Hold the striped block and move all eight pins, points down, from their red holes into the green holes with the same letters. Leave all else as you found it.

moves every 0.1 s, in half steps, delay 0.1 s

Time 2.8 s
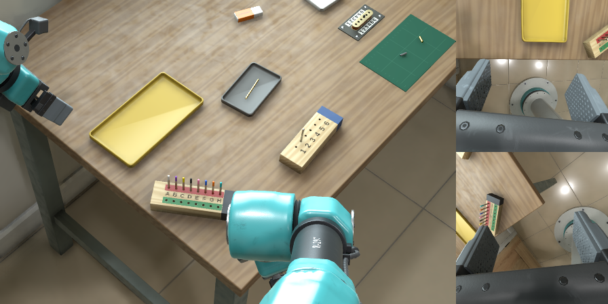C555 R531744382517592536536528411094 L436765460550585518564477427094

hold
R500502508504494496500
R503506520511484487500 L500500500500500500477
R502510534521470479500 L510502495502504500500
R498510546529456474500 L525504489502512498500
R495508548531450476500 L541506482504520496500
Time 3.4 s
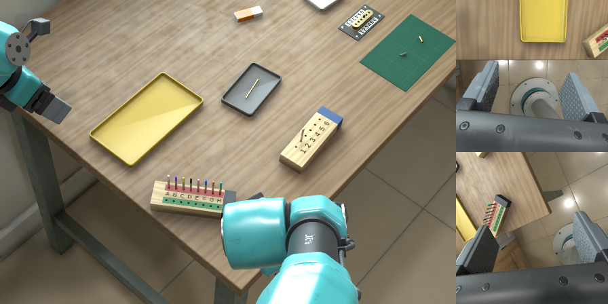C555 R532746388521585549554532422094 L438765459551585517563478425072

R488504545529450480500 L555506475506526494500
R486502541527452483500 L565506471508530492500
R486500541523450483500 L568506468507530490500
R486500539521448485500 L568508466507530490500
R484500539519444487500 L572508464509532487500
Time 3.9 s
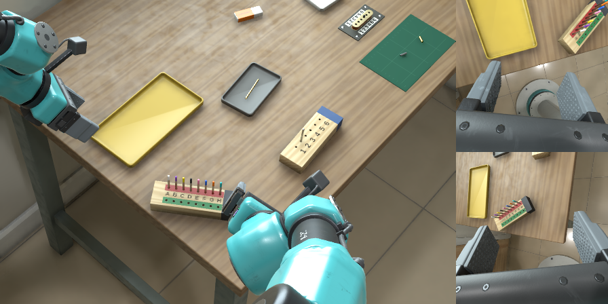C555 R529747400505566575588532465094 L453767451559580508540479411071

R486500539519440485500 L578508462513536485500
R486502541517436485500 L582508462515536481500
R486504539515436485500 L582508462515536479500
R486504537513434485500 L584510460517534477500
R488506535511434485500 L584510458519534475500
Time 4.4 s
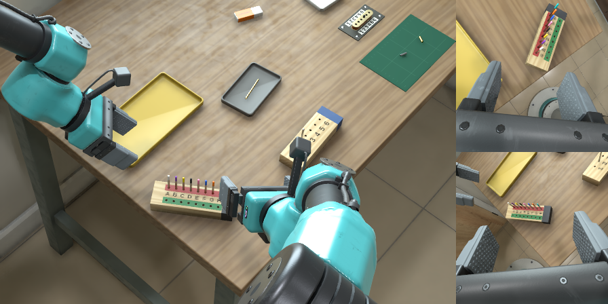C555 R525747412464556575593518532094 L477770439573568495503489401071

R488508535509434483500 L572508464517528475500
R490508535507434484500 L555506475513520479500
R490508535503434484500 L531504486507512488500
R492510534503434484500 L514502493
R492508532501436484500
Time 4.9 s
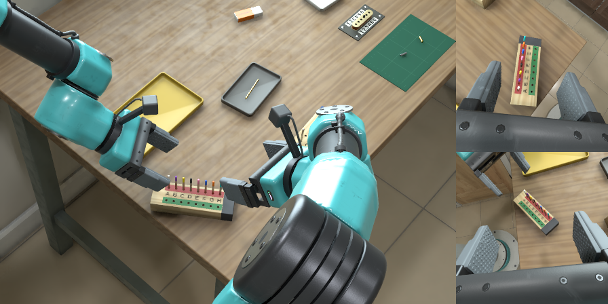C555 R522749420435560548562504578094 L489771432581558489486500401071

R496510532499434482500
R495508528497442482500
R497506522497458486500
R499502514498474492500
hold
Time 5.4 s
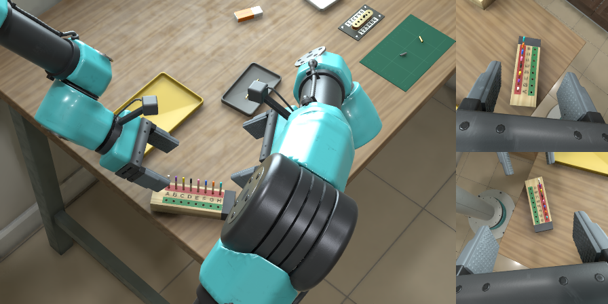C555 R521751427430570510514501599094 L489771432581557488486500401071

L500500500502500500500
hold
hold
L498504500
L494526500
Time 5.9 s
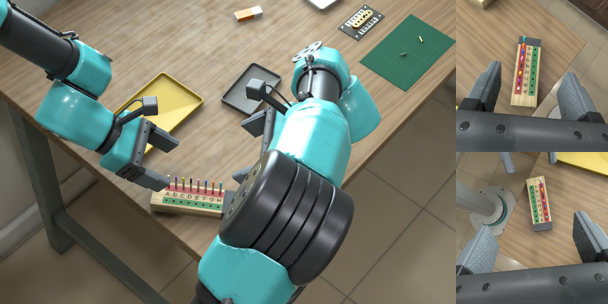C555 R521751428430571510514501599094 L489772432581557489486501401071

L490550501498498500500
L486560501498496500500
L486560501500496500500
L492566502
L498570502
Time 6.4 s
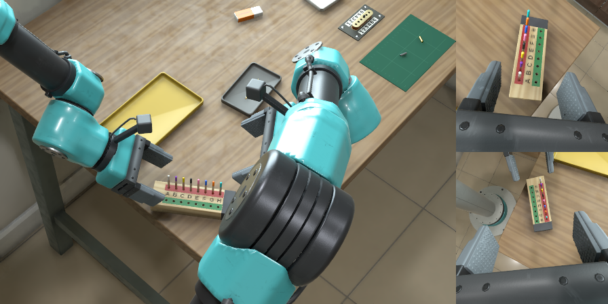C555 R521751428430570510514501599094 L486787432581558490488500401071

L500554500
L500532500
L500514500
hold
L498500500
